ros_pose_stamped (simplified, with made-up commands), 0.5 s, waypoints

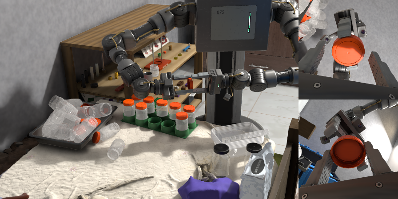R 456 -227 268, -18 98 0, -71 -13 69, 55. L 452 -208 267, 17 -99 0, 32 5 95, 76. Base. Camera 1943 -280 923, -90 -7 -44, -6 100 -5
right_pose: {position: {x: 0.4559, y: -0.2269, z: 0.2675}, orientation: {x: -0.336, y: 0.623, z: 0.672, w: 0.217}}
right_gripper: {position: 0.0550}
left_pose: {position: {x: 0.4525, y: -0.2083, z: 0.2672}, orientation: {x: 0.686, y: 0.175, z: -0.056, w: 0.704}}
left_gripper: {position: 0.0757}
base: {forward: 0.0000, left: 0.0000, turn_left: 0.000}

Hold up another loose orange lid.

right_pose: {position: {x: 0.4553, y: -0.2229, z: 0.2673}, orientation: {x: -0.336, y: 0.624, z: 0.672, w: 0.216}}
right_gripper: {position: 0.0453}
left_pose: {position: {x: 0.4537, y: -0.2134, z: 0.2672}, orientation: {x: 0.686, y: 0.177, z: -0.055, w: 0.704}}
left_gripper: {position: 0.0265}
